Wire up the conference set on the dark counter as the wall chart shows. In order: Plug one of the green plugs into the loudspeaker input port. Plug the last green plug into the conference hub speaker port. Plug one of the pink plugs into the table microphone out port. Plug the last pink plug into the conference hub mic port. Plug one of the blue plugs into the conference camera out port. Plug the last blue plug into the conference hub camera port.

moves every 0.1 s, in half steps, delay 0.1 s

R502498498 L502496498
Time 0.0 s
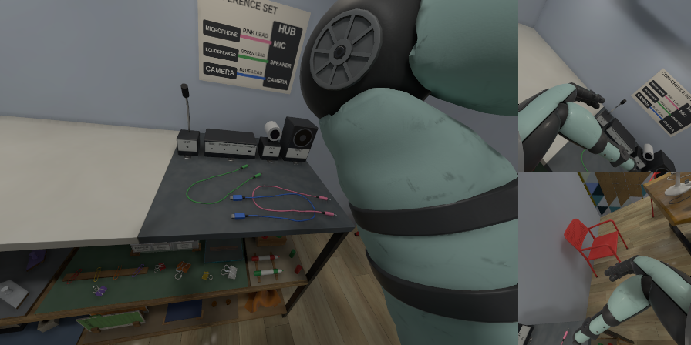C534 R590511278486540591594534499081t513490603i518589604m503590605e523498287 L458500282557510582582482445081t513510603i518411604m503411605e391519209 E471516

R504492496e486500490 L504490496
R504478494502500500500e471484467 L504474492502500500500e502482492
R504462490e467472459 L506458490502500502500e504464484
R508448484502500502500e488462478 L506446490e508454482
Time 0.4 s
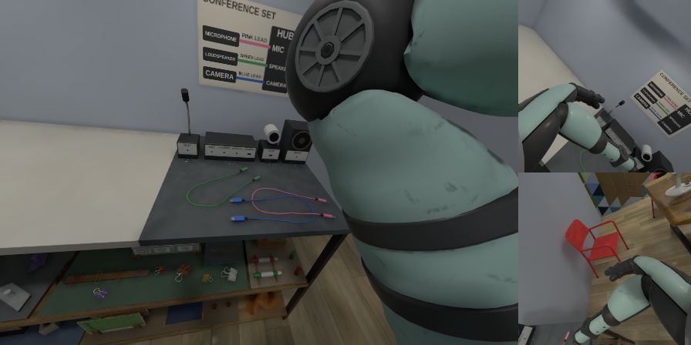C533 R589512280486539591594534500081t513490603i518589604m503590605e518499283 L457500284557509582582483445081t513510603i518411604m503411605e390519209 E471516

R517434472506500504500e510446478 L504444494e508454484
R519438472508500504500e515442474 L502452500500500500500e506460484
R515448476506500504500e510448478 L502462502e504466488
R515446474506500504500e511446474 L500462504e506464488
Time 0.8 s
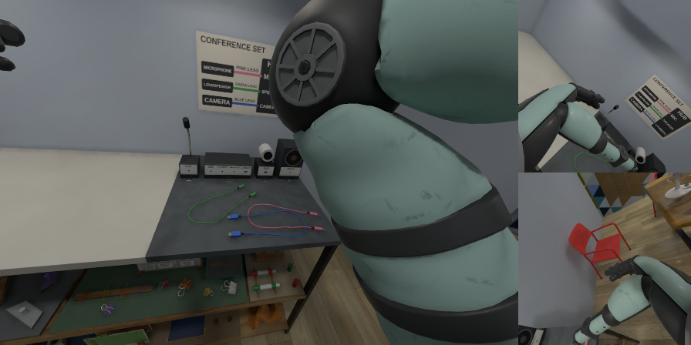C530 R587512283484534592593537503081t513490603i518589604m503590605e517499285 L453503291556509582582484446081t513510603i518411604m503411605e388523212 E471516

R515450474506500502500e511448474 L498464502e504466488
R515454476506500502500e509452480 L500466500e504470490
R515454478506500504500e509452480 L500468502e504468492
R513466482e508458488 L500478504498500500500e502474492
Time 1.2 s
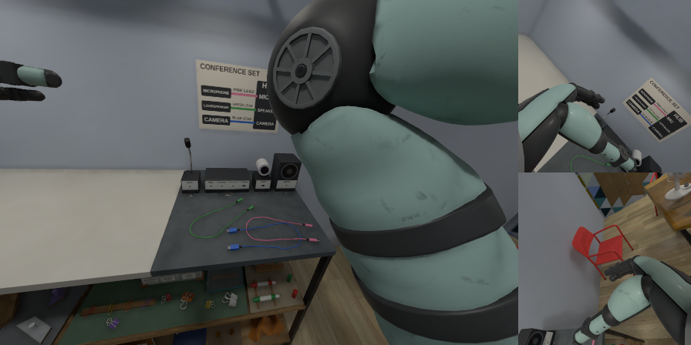C527 R587513284483530594592539505081t513490603i518589604m503590605e516498285 L450507297556509583583484446081t513510603i518411604m503411605e387527215 E471516

R506484492e502478498 L500492504e500488496
Re498496502 L500500504
hold
hold
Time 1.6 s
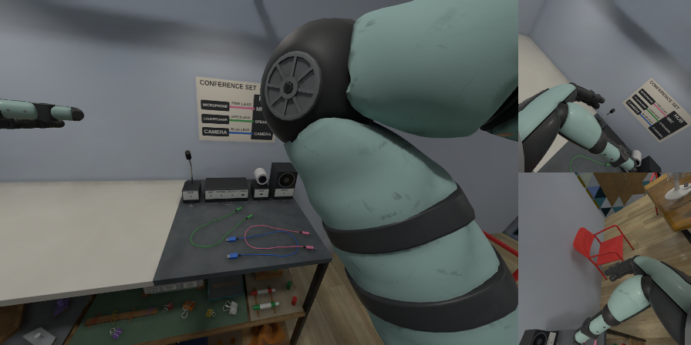C526 R586516286482530594592539505081t513490603i518589604m503590605e515499287 L448512301555510583583483447081t513510603i518411604m503411605e385530216 E471516

hold
R504496494
B500497499
B501491498
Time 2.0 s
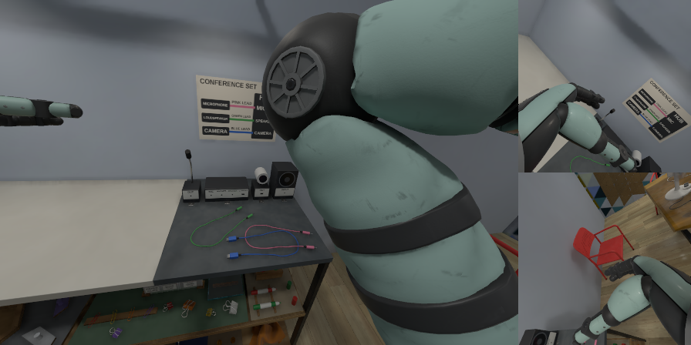C526 R586515286482529594592539505081t513490603i518589604m503590605e516499287 L448511300555510583583483446081t513510603i518411604m503411605e386529216 E471516

B502484496
B503477494
L510496504 B503471492
B504464491
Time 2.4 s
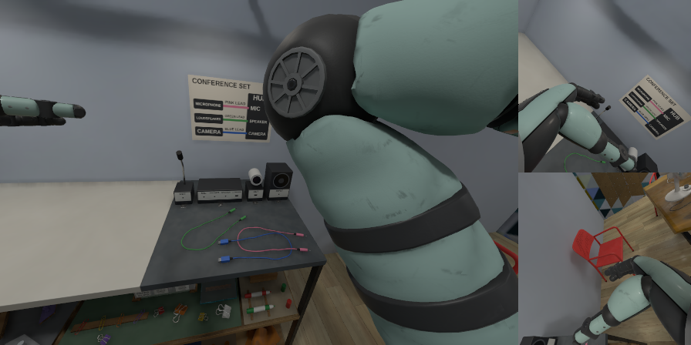C526 R586515286482530594592539505081t513490603i518589604m503590605e517499287 L448511300556510583583483446081t513510603i518411604m503411605e386529217 E471516

B504458489
B505453487
B505448486
B506444485
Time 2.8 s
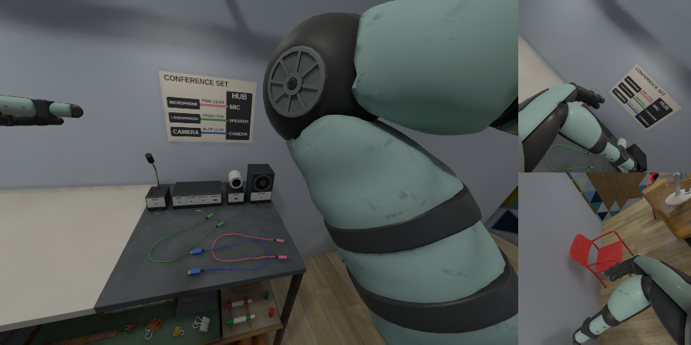C526 R586515286482529594592539505081t513490603i518589604m503590605e517499287 L448511300555510583583483446081t513510603i518411604m503411605e386529217 E471516

B506440484
B506436484
B506434483
B507432482
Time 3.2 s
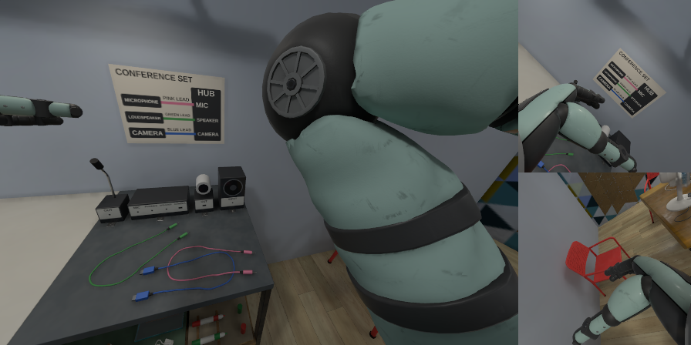C526 R586515286482529594592539505081t513490603i518589604m503590605e516499287 L448511300555510583583483446081t513510603i518411604m503411605e386529216 E471516

B507431482
B507430482
B507430481
B507431481
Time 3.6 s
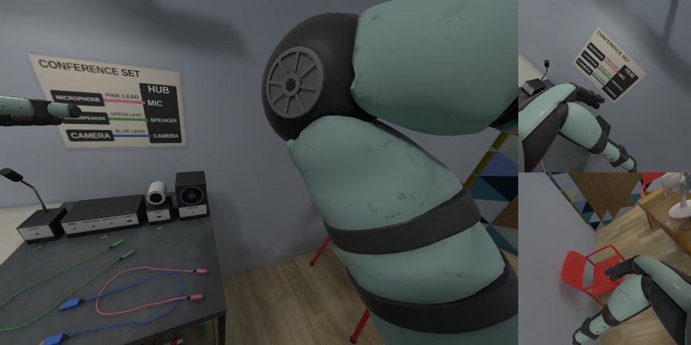C526 R586515285482529594592539505081t513490603i518589604m503590605e516499287 L448511300555510583583483446081t513510603i518411604m503411605e385529216 E471516

B507433482
B506434483
L500496496500500498500 B506437484
B506441485
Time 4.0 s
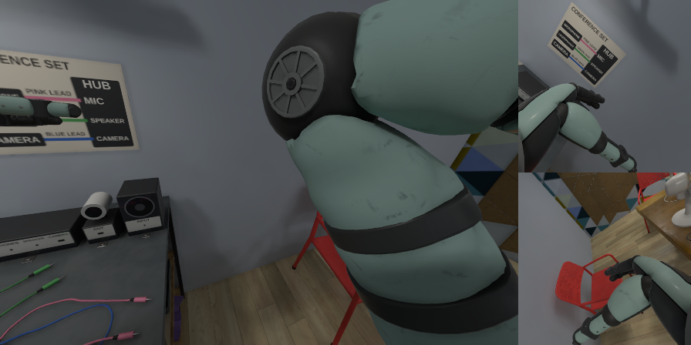C526 R586515285482529594592539505081t513490603i518589604m503590605e515499286 L448511300556510583583483447081t513510603i518411604m503411605e385529215 E471516

B506446486
B505450487
R496496494502500500500 B504455488
R498496494 B504460489
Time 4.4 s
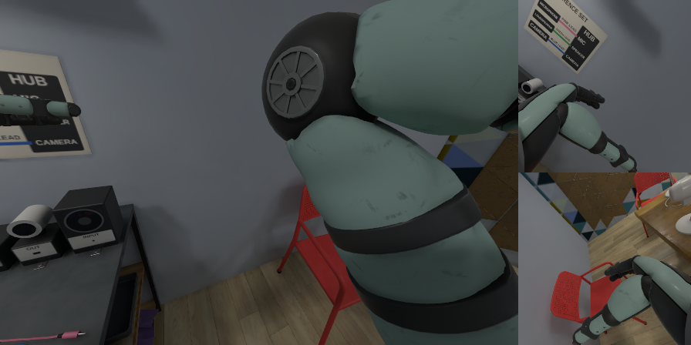C526 R586515285482529594592539505081t513490603i518589604m503590605e515499286 L448511300556510583583482447081t513510603i518411604m503411605e385529215 E471516

B504467491
B503473493
B502479495
B501486497
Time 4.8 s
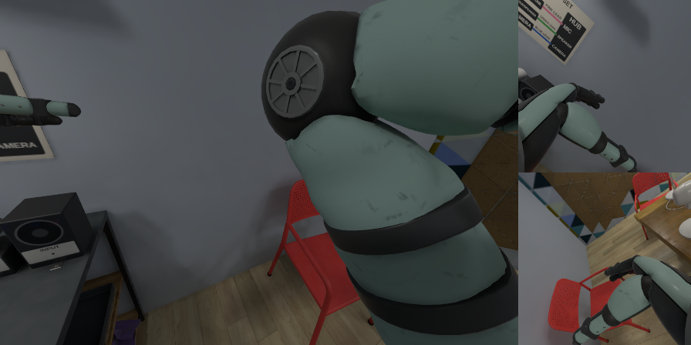C526 R586515285482529594592539505081t513490603i518589604m503590605e515499286 L448511300555510583583482447081t513510603i518411604m503411605e385529215 E471516

B501493498
hold
L496498496
hold
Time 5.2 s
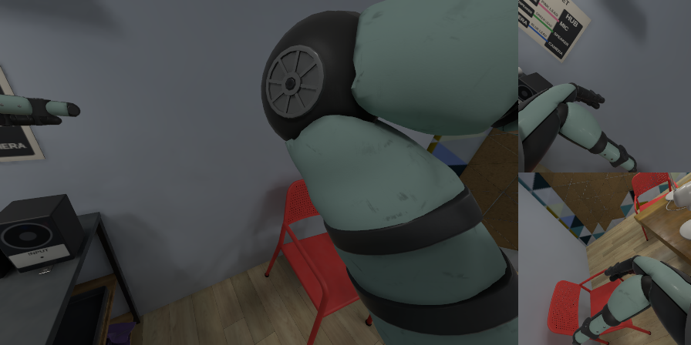C526 R586515286482529594592539506081t513490603i518589604m503590605e516499287 L448511300555509583583482447081t513510603i518411604m503411605e385529216 E471516

hold
hold
hold
hold
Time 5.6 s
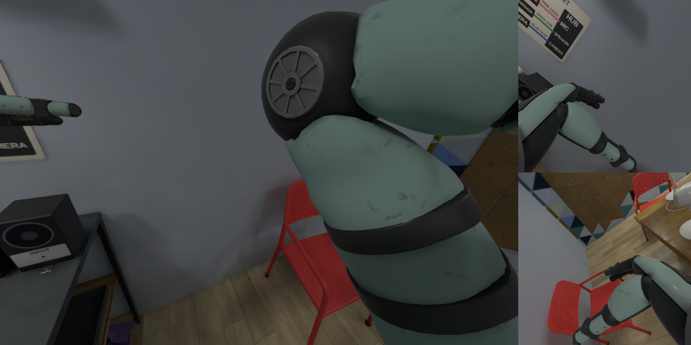C526 R586515286482529594592539505081t513490603i518589604m503590605e515499287 L448511300556510583583482447081t513510603i518411604m503411605e385529216 E471516

hold
E502500
E517502
E542506
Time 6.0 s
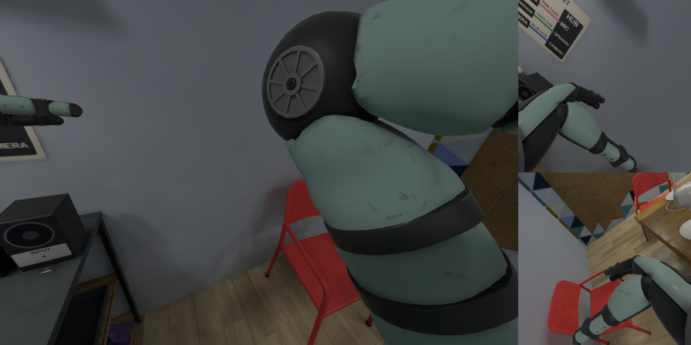C526 R587515284484529594592539504081t513490603i518589604m503590605e517499287 L449511301557509582582482445081t513510603i518411604m503411605e385529218 E472516

E574510
E604514
E628518
E644520
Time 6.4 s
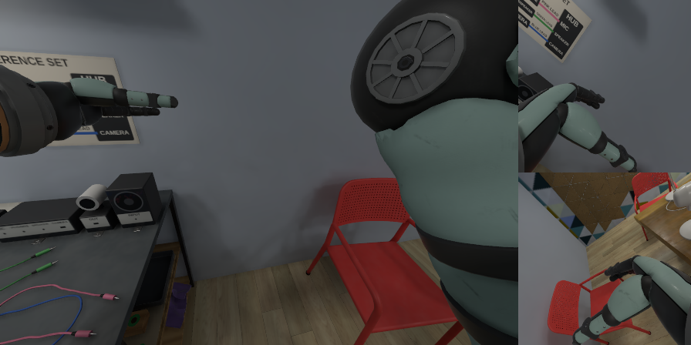C531 R603514248522529593586539468081t513490603i518589604m503590605e539497277 L482510317584509553554482418081t513510603i518411604m503411605e391528265 E495519

E650521
E647520
E633519
E611515
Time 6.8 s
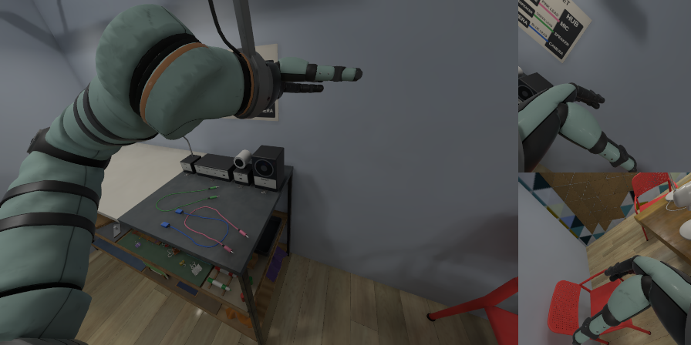C534 R596513185573529562550539423081t513490603i518589604m503590605e562496247 L540509313599509493495482402081t513510603i518411604m503411605e436527325 E532524

E581511
E548507
hold
hold
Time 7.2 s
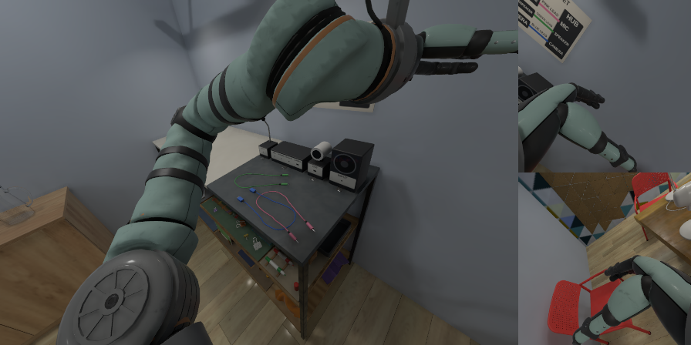C534 R581513162587529540527539412081t513490603i518589604m503590605e566496230 L562509300593509466468482407081t513510603i518411604m503411605e466527340 E549527

hold
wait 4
Li499500500m500506500
Li498500500m500528495
Li496500500m501547477
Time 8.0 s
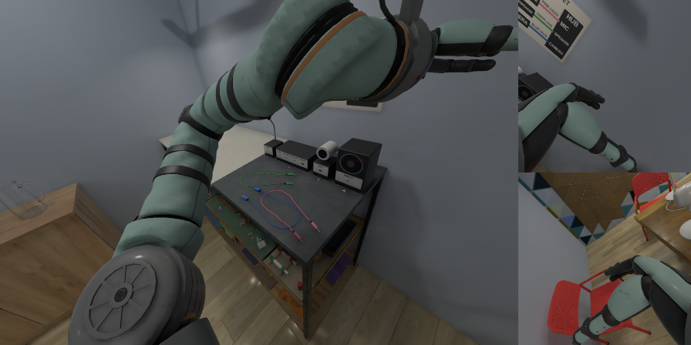C534 R581513161588529539526539412081t513490603i518589604m503590605e566496230 L563509299593509465467482407081t513510603i517411604m503421605e467527340 E549527

Li496500500m502543464
Lm503523467
hold
Lm500502493
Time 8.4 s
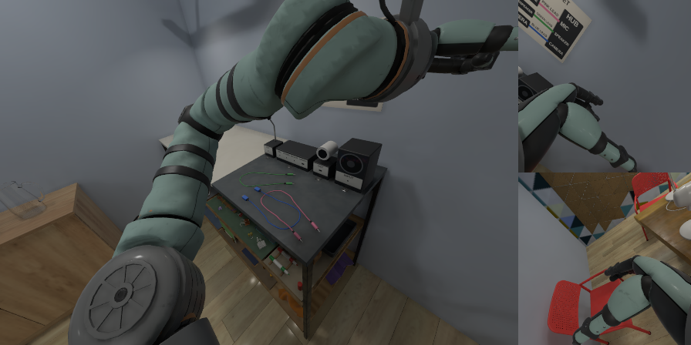C534 R581513161588529539526539412081t513490603i518589604m503590605e566496230 L563509299593509465467482407060t513511603i513412604m505463567e467527340 E549527

Lm500501495
hold
L500498496498502500500
L502502494494504502500
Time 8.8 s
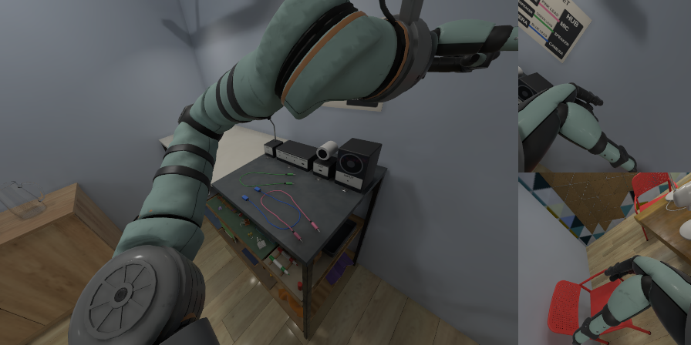C534 R581513161588529539526539412081t513490603i518589604m503590605e566496230 L563509299593509464466482408060t513511603i513412604m505464563e467527341 E549527

L504508492488506505500
L507514490480512507500e502514504
L507518486472516506500e500520506
L507520482465518508500e498522508
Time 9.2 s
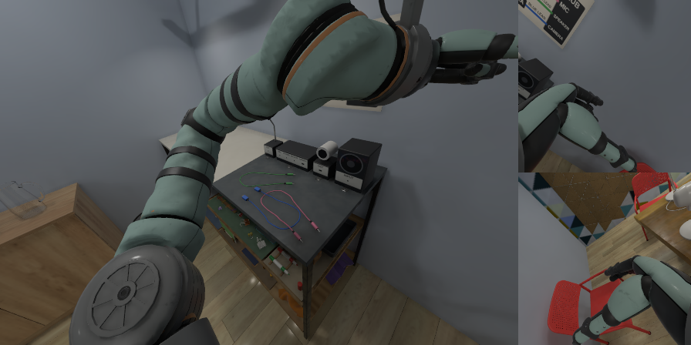C534 R581513161588529539526539412081t513490603i518589604m503590605e566496230 L564512297589508455460466415060t513511603i513412604m505464562e467530341 E549527

L507518478455522510500e498524506
L505514474447524509500e504530508
L501508474438526507500e501540510
L499496478428528506500e499544510
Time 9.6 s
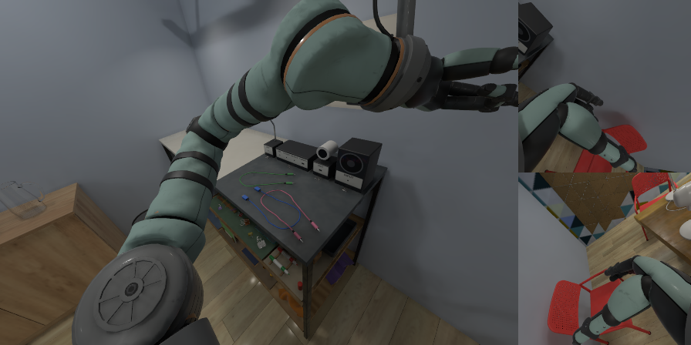C534 R580512161588529539526539412081t513490603i518589604m503590605e565496230 L565515291579493440451433444060t513511603i513412604m505464562e468536343 E549527

L495484482420528504500e496542508
L490470491410526501500e494548508
L489454509402524499500e496552506
L488444535392522498500e490556505
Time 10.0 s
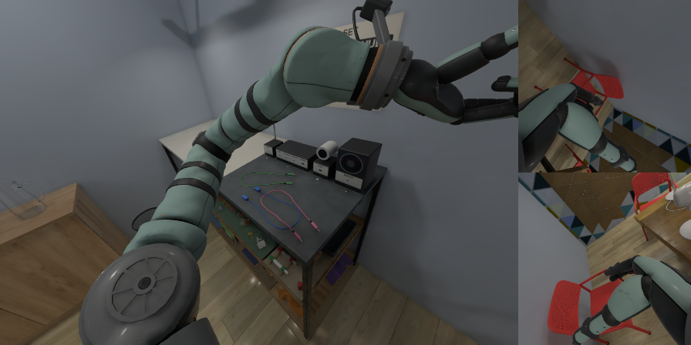C534 R580513161588529539526539412081t513490603i518589604m503590605e566496230 L563508291569455443450414508060t513511603i513412604m505464562e467546345 E549527

L484436563384518496500e488558503
L483436597378514493500e488562501
L481448631374508491500e488564497
L479468663368504493500e482566495
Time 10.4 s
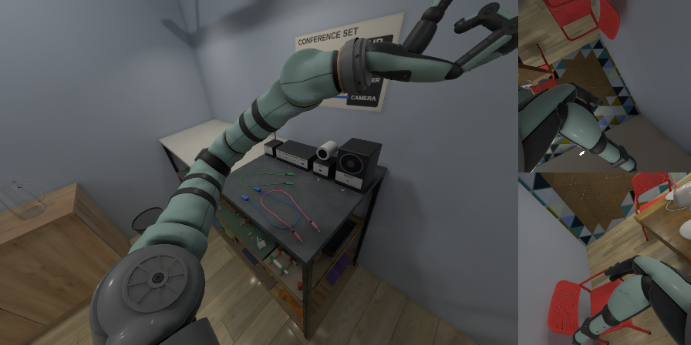C534 R581513161587529539526539412081t513490603i518589604m503590605e565496230 L561495314565424496455457579060t513511603i513412604m505464562e463558345 E549527

L474496685366500493500e480564493
L469532701364494492500
L460566708364492492500
L446596709362488488500e477560485
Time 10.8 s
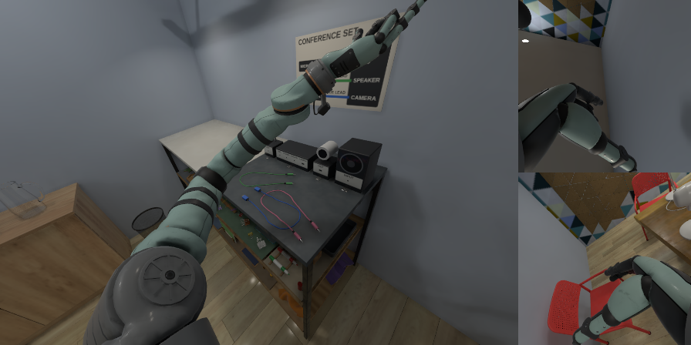C534 R580513161587529539526539412081t513490603i518589604m503590605e565496229 L556502361565459564454545576060t513511603i513412604m505464562e456570343 E549527

L431622700363486486500e479560483
L420646678365486484500e479554481
L412660647369486481500e479550479
L408664613375486477500e481548479
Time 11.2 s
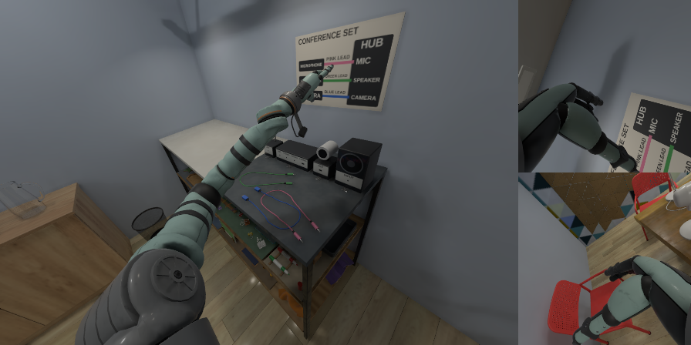C534 R580513161588529539526539412081t513490603i518589604m503590605e566496229 L540536402559533574456590495060t513511603i513412604m505464562e450581339 E549527

L407662579383488475500e481544479
L413654547391490476500e481538479
L421636522401492476500e481532479
L428616504413492477500e481526481
